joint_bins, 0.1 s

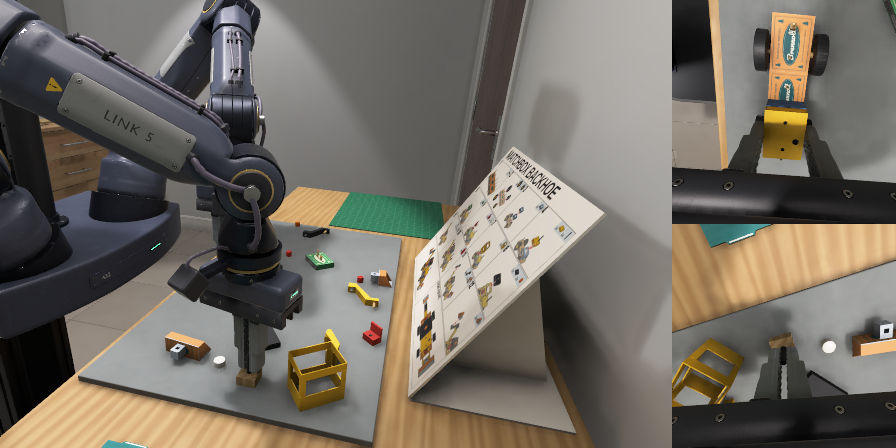R joints 22 43 28 89 -46 60 -52, 523 -244 39, 0 1 -100, -98 21 0, 5. L joints -19 45 23 100 -38 57 -26, 400 -31 72, 0 -1 -100, 100 0 0, 40. Torso joints 463. Base. Camera 686 -622 369, -17 92 -35, 98 21 7

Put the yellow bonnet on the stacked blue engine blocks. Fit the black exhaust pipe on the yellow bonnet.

128 128 128 128 128 128 128 16 128 128 128 128 128 128 128 118 128 128 128 128
